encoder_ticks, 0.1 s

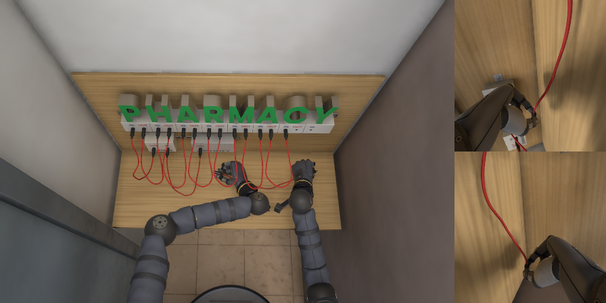R joints 22 10 -13 100 -14 -70 -24, 631 -274 48, 29 -63 -72, 92 40 3, 2, tips 13 33 124, 16 56 126, 6 45 63, -10 43 56, -22 41 51. L joints 68 2 -94 73 8 -101 39, 619 51 57, 22 81 -55, -97 25 -2, 1, tips 14 -35 124, 16 -57 125, 7 -45 65, -10 -42 58, -22 -41 53. Torso joints 702. Base. Camera 190 21 1287, 39 1 -92, 2 -100 0
2296,2161,1901,3181,1887,1247,1770,2,13,33,124,16,56,126,6,45,63,-10,43,56,-22,41,51,2820,2069,982,2883,2140,900,2494,1,14,-35,124,16,-57,125,7,-45,65,-10,-42,58,-22,-41,53,702,0,0,2048

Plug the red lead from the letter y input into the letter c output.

2269,2199,1883,3244,1897,1235,1809,0,15,44,121,18,46,123,6,45,62,-10,43,56,-21,42,52,2846,2104,972,3036,2165,843,2435,0,16,-47,121,18,-45,121,7,-45,64,-10,-43,56,-21,-41,52,702,0,0,2048
